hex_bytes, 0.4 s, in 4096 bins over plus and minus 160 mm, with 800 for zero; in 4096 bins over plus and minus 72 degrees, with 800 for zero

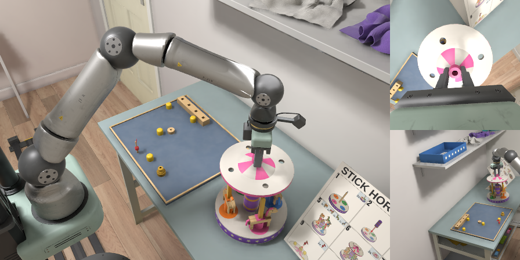R 149 673 634, 0 100 1, -13 1 -99, 28. Camera 1708, -2 67 75, 100 3 0

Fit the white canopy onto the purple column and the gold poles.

7ED7F988D7F880C800FFF
